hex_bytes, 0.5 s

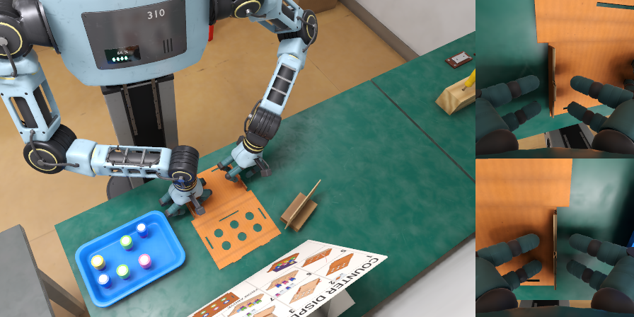R -59 977 457, 0 100 0, -84 0 -54, 31, tips 19 -24 110, 19 23 109, -19 22 109, -19 -24 110. L 80 957 547, -24 96 -15, -81 -28 -52, 32, tips 19 24 109, 19 -24 109, -19 -24 109, -19 24 109. Base. Camera 974, 7 84 53, 100 -9 0

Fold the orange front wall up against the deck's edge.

7C778B66CA258FE6A2E5780086B7E98007AA8068007AF7FF8008627E7A9D9097B095C785A99B6B800800800800800800800800800800800800800800800
